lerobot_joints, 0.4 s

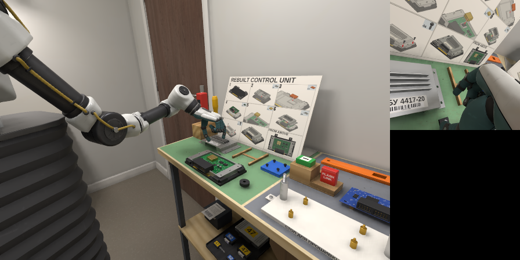R joints 30 0 65 -42 -77 63, 567 -341 69, 0 -16 -99, 48 -87 14, 30, tips 15 16 124, 15 77 125, 6 44 75, -10 40 66, -21 39 60. Torso joints 442. Base. Camera -78 -693 356, 78 54 -32, 55 -83 -9
{"j1.pos": 30.0, "j2.pos": -0.3, "j3.pos": 64.9, "j4.pos": -42.1, "j5.pos": -76.9, "j6.pos": 63.0, "grip.pos": 31, "thumb_x.pos": 14.8, "thumb_y.pos": 15.9, "thumb_z.pos": 124.3, "index_x.pos": 14.9, "index_y.pos": 77.4, "index_z.pos": 125.5, "middle_x.pos": 6.2, "middle_y.pos": 43.6, "middle_z.pos": 74.5, "ring_x.pos": -9.7, "ring_y.pos": 40.0, "ring_z.pos": 66.3, "little_x.pos": -21.1, "little_y.pos": 39.3, "little_z.pos": 59.9, "t1.pos": 441.8, "forward.pos": 0.0, "left.pos": 0.0, "turn_left.pos": 0.0}

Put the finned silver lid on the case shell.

{"j1.pos": 34.9, "j2.pos": -0.7, "j3.pos": 57.9, "j4.pos": -39.7, "j5.pos": -71.1, "j6.pos": 47.3, "grip.pos": 31, "thumb_x.pos": 14.6, "thumb_y.pos": 15.8, "thumb_z.pos": 124.5, "index_x.pos": 14.8, "index_y.pos": 77.2, "index_z.pos": 125.5, "middle_x.pos": 6.9, "middle_y.pos": 43.5, "middle_z.pos": 74.1, "ring_x.pos": -9.5, "ring_y.pos": 39.9, "ring_z.pos": 66.4, "little_x.pos": -20.9, "little_y.pos": 39.4, "little_z.pos": 60.0, "t1.pos": 441.8, "forward.pos": 0.0, "left.pos": 0.0, "turn_left.pos": 0.0}
